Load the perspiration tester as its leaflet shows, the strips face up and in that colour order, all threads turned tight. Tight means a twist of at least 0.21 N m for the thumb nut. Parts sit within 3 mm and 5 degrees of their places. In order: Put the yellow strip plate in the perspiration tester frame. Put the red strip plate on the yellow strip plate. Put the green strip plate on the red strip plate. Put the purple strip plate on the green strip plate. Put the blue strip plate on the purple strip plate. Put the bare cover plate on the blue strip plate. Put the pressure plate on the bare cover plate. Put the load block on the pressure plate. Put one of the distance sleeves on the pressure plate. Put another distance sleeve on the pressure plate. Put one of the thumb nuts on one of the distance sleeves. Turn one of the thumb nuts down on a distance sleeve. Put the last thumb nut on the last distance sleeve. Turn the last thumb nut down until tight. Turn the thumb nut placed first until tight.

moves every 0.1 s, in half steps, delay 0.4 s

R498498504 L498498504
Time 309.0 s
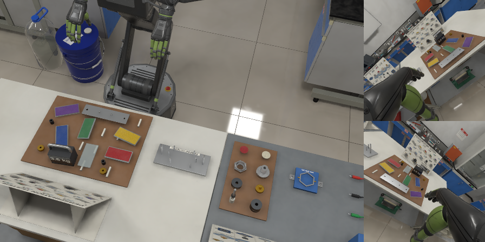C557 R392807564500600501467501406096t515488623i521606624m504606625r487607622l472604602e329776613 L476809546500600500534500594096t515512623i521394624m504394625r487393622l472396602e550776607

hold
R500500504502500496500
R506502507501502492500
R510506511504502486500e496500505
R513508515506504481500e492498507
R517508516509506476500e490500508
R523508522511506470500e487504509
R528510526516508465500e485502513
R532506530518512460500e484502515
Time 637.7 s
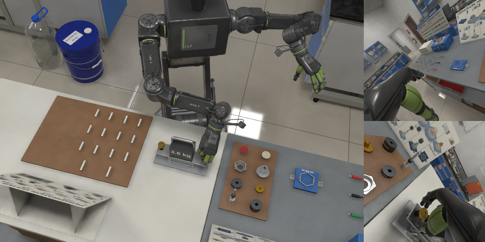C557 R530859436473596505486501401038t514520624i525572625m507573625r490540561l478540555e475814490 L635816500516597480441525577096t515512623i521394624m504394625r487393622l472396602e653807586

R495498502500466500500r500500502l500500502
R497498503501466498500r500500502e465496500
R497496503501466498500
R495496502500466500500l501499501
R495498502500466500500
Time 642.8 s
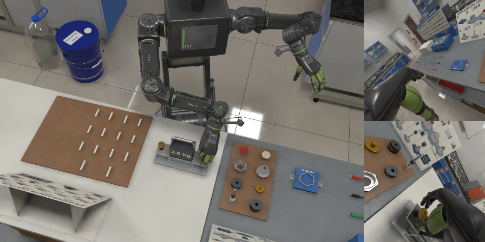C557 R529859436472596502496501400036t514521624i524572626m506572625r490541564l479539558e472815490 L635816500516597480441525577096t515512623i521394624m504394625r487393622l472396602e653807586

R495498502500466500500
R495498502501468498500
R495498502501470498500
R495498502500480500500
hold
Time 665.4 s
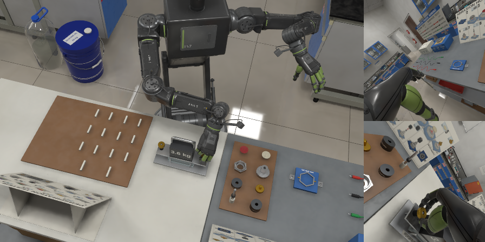C557 R528859436472596505485500401018t512527624i525563625m507560624r490543556l478542551e474814490 L635816499516597480441526577096t515512623i521394624m504394625r487393622l472396602e653807586

Rt502493500i500508500m498510500r500499502l500499501
Rt505494500i499508500m501510499r500499506l501497503
Rt505497501m501509499l501498505
Rt504501501i499502500m503503500r500499503l500499503
R495498502500492500500i499500500m503499500r500500502l500500502
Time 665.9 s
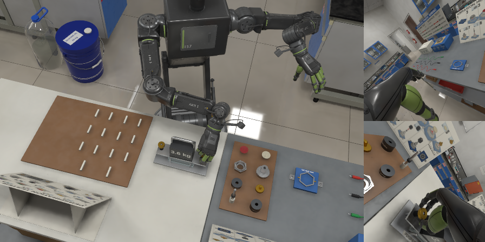C557 R530859436473596505486501401026t508524623i526565625m503565626r490542556l478542551e475814490 L635816499516597480441525577096t515512623i521394624m504394625r487393622l472396602e653807586

R497498503500480500500r500500502l500500502
R497498503498470499500t501501500
R497498503498466499500r499500502
R495498502500466500500r499500502l500500502
R495498502500466500500
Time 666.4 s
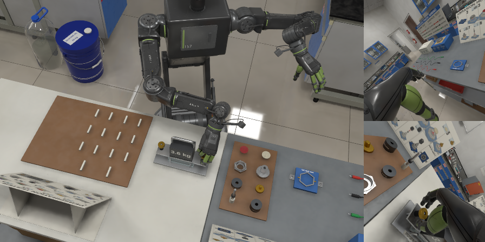C557 R530859436473596504488501401037t514521625i524572625m505573625r491540562l478539556e474814490 L635816500516597480441525577096t515512623i521394624m504394625r487393622l472396602e653807586

R497498503501466498500r500500502
R496498505501468498500l501500501
R495496502500468500500
R495496502500466500500e469492501
R495498502500474500500
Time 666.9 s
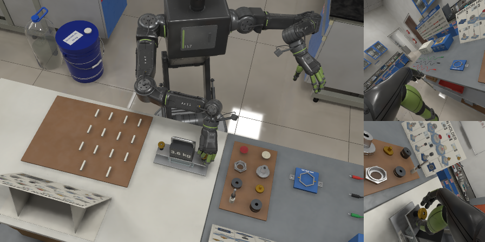C557 R529859436473596495518500402035t515521625i524572625m506572625r490541565l478539559e465815490 L635816500516597480441525577096t515512623i521394624m504394625r487393622l472396602e653807586

R497498503498488499500
hold
R499498502501500498500
hold
hold
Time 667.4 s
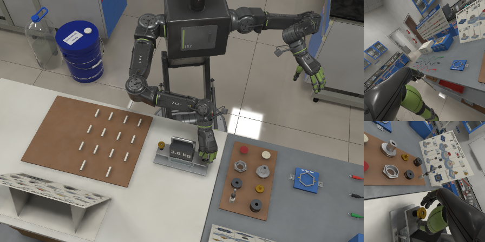C557 R528859436475596488546501411035t515522625i524572625m506572625r490541566l479539559e456814490 L635816499516597480441525577096t515512623i521394624m504394625r487393622l472396602e653807586

Rt500506500i500496500m500496500
hold
Ri500496500m500496500
Rt500500499i500496500m500496500
Ri500496500m500496500
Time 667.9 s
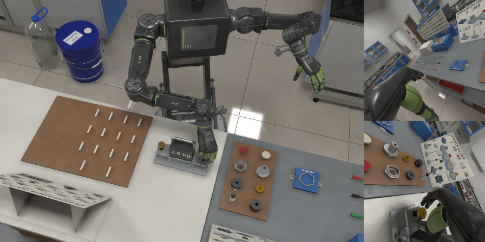C557 R529859436476596488547501412035t515522625i524572625m506572625r490541566l479539559e456814490 L635816499516597480441525577096t515512623i521394624m504394625r487393622l472396602e653807586

Ri500495500m500496500
Ri499500500m500496500
Rt500500501i500501500m500496500
Rm500498500
Rt501514497i499492498m500495498r500500498l500500499
Rt502525492i498487496m500490495r500500497l500500497
